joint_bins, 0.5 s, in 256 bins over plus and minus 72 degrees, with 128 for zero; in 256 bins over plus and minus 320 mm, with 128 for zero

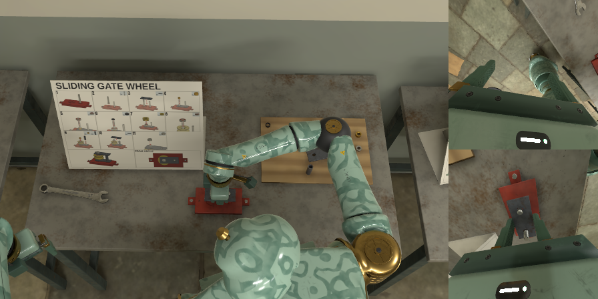R joints 99 14 -96 103 -123 100 -11, 424 -1 908, 0 1 -100, -94 34 0, 39. L joints 29 139 -22 110 164 -96 40, 319 486 1142, 0 0 -100, 23 -97 0, 110. Torso joints 277. Base. Camera -62 150 2222, 42 -14 -90, -33 -95 0

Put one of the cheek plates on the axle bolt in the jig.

126 128 127 128 126 126 129 67 128 128 128 128 128 128 128 255 128 128 128 128
